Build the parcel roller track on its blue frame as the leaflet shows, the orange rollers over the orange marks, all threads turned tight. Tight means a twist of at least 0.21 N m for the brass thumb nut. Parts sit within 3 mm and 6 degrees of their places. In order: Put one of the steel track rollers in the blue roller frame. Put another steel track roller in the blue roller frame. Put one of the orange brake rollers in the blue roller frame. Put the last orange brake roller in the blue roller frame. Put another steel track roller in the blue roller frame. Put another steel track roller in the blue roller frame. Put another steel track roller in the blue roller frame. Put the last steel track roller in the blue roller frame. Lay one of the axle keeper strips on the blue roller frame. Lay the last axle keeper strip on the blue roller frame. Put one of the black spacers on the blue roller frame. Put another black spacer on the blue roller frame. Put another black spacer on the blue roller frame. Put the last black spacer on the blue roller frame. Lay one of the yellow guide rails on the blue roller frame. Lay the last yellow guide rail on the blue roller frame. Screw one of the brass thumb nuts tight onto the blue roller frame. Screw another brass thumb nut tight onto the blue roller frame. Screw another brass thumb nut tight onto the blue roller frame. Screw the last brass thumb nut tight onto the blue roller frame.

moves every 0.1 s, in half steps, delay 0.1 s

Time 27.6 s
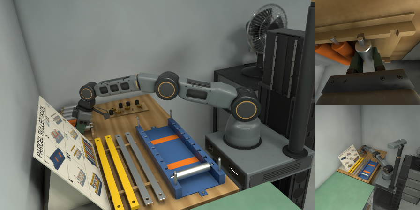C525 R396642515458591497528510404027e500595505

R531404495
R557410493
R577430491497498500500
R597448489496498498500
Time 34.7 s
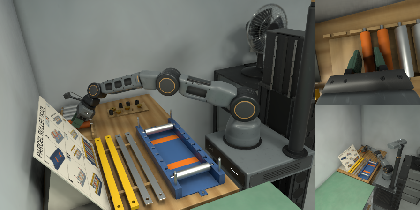C525 R387642525434574486472493596034e502593512

hold
R500498500
hold
hold
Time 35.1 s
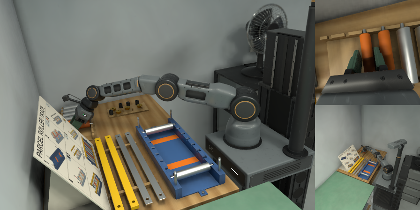C525 R386643525434574486472493596034e501599512

hold
R500500500500500500466
hold
hold
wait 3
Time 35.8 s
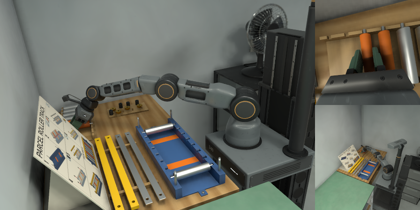C525 R386644525434574486472493596027e501599512

R500486500
R500464500
R514440492509492497500
R540430476521478491500
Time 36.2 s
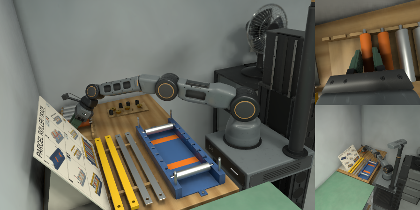C525 R386640525434574486472493596027e501598512

R568432458534462484500
R589452446545446477500
R601468438549436473500
R605478436547432472500
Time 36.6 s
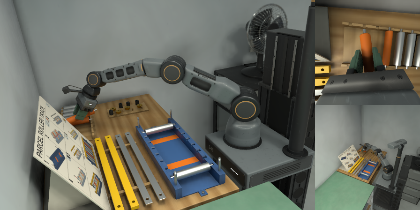C525 R399627517446583489447476581027e509576507

R604486438542432471500
R604492438536430468500
R605494436532426467500
R605494436528424465500
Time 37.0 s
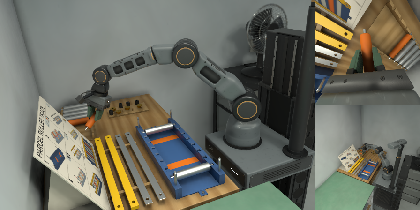C525 R422624503468595496411471534027e520560498

R604496438524424464500
R604498438519424462500
R605500436512424461500
R605500436508424459500
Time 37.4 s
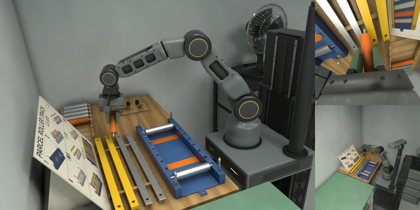C525 R444623490493600504403494476027e529552492

R604500438504424458500
R605500436498426458500
R605502436494426456500
R605504436490426454500
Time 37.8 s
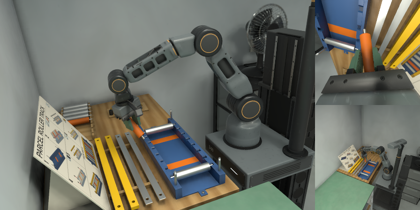C525 R467623476518598511434521428027e536548486

R602506436484430454500
R602508436479432451500
R601512438476434451500
R601520438472438450500
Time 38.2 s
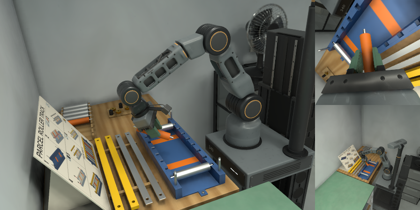C525 R490625463542589518489525404027e541547481

R586528446473448457500
R562538461478464468500
R537534478486480480500
R516518491495492491500
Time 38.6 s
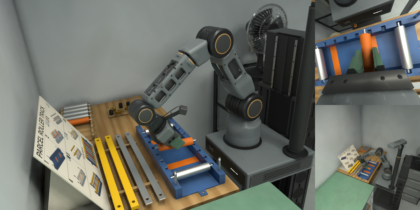C525 R508631452560577523531504405027e540548475

hold
hold
hold
R500518500499500499500
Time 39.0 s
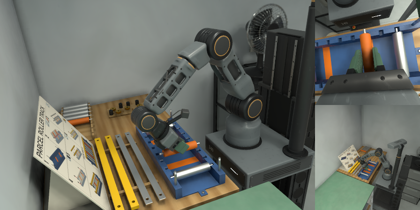C525 R510633451562575523535501406027e540549474

R501534499
R501534499
R501524501
R501518501
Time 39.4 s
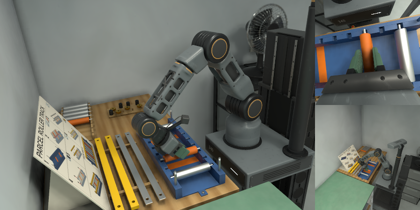C525 R510639450562575523535500406027e537551472

R500514500
hold
hold
hold
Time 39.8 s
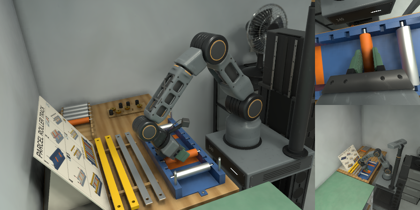C525 R510642450562575523535500406027e536552471

R500500500500500500510
R500500500500500500507
hold
hold
hold
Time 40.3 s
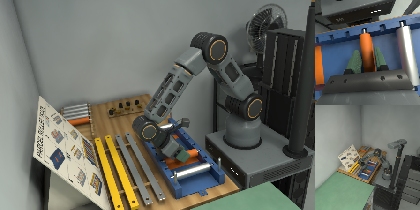C525 R510642450562575523535500406037e536552471

hold
R499486501
R499464501
R486446511505508509500
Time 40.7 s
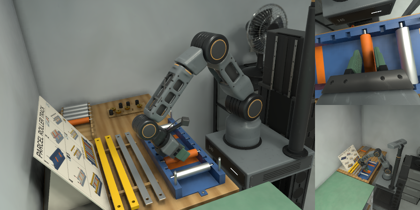C525 R510639451562575523535500406034e536551472

R461440529515522522500
R435448548523538533500
R413466563527552543500
R405480571527560549500
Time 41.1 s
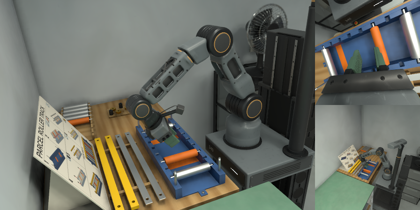C525 R500628458552583521512517402034e541547477

R403488572525564550500
R402494574521566549500
R400498572516568549500
R400498572510570548500
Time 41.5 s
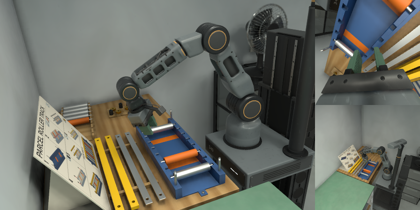C525 R478625474528595516457527414034e540546484

R402498571506572547500
R400500572502572545500
R400502572496572545500
R400504572492572544500
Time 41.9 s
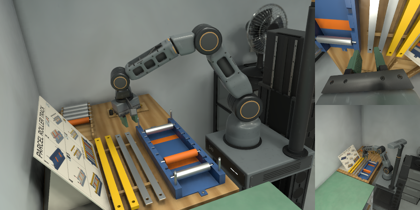C525 R457624489501599510413506451034e536548490

R400502572487572542500
R399504571482572542500
R402504571476570542500
R402506571471570542500
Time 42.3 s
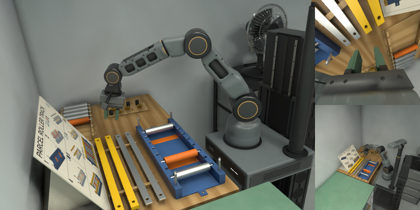C525 R435625505475597505403475505034e529552496

R400506572466568540500
R400508572461566537500
R400512572457564536500
R402518571454562535500
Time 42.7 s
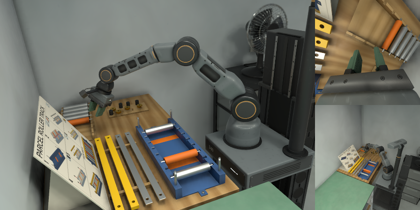C525 R414625521450587499429460558034e520561504

R403524569451560535500
R418532561454548530500
R439542544465534522500
R464538523480520514500
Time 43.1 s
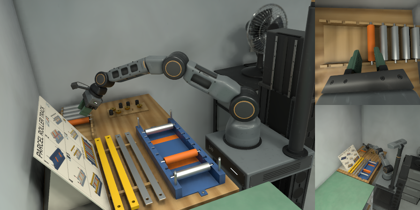C525 R395631535431572495466475591034e510577513

R486520508
hold
hold
hold
R499502499499500501500
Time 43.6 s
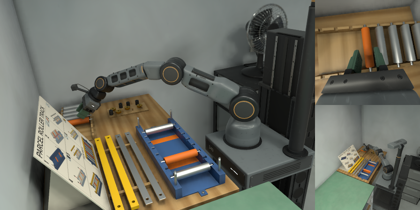C525 R392634537428569495473479594034e507583515

R500502500497500500500
R508500506489500497500
R515498510482500495500
R511498509486500497500
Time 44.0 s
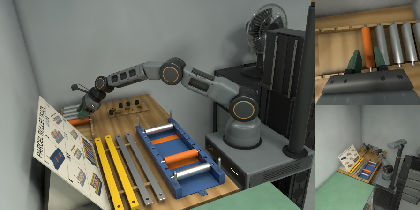C525 R393635537429570492473483595034e507583516

R503500503493500498500
hold
hold
R487520498
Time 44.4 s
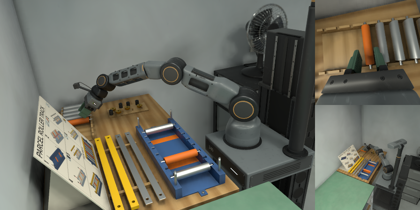C525 R394634538430570487472490596034e508584518

R475540496
R468544495
R470532495
R483518497
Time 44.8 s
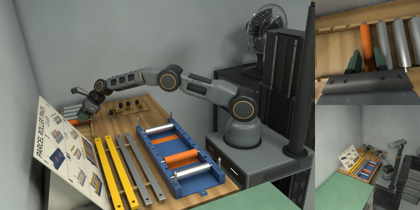C525 R390641538430570487472490596034e504593518

hold
hold
hold
R499500501500500500466
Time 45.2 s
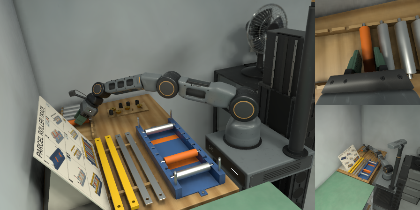C525 R387643537430570487472490596034e502599518

hold
hold
hold
hold
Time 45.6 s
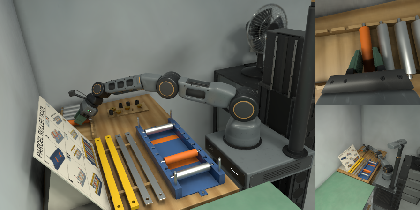C525 R387643537430570487472490596028e502599518

hold
hold
R503500497500504500500
R504500496500506500500
R506500495500508500500
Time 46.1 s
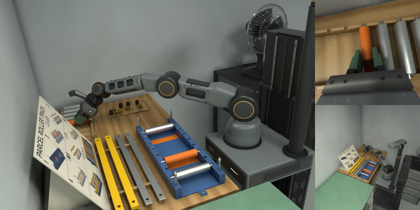C525 R387643537430570488473490596027e503598518

R507500493500510500500
R509500492500512500500
R507500493499512499500
R504500493
